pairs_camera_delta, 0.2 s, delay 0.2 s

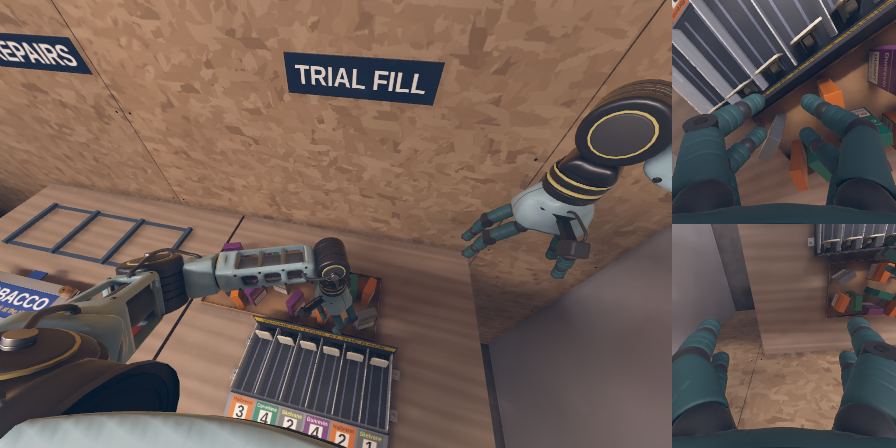R 288 47 414, 0 66 75, -95 -22 20, 112, tips 19 -66 131, 19 66 131, -19 66 131, -19 -66 131. L -3 236 638, 3 75 66, -64 -49 59, 32, tips 19 23 131, 19 -25 131, -19 -25 131, -19 24 131. Base. Head 17 49. Camera 785, 0 -66 -75

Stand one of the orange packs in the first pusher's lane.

L: position x=-27 y=-25 z=+43 rotation rx=+6.0 ry=-14.4 rz=-12.3 grip=-1 thumb thumb_x=+0 thumb_y=+0 thumb_z=+0 index index_x=+0 index_y=+1 index_z=+1 middle middle_x=+0 middle_y=+1 middle_z=+1 ring ring_x=+0 ring_y=+0 ring_z=+0 | base forward=+0 left=+0 turn_left=+0.0
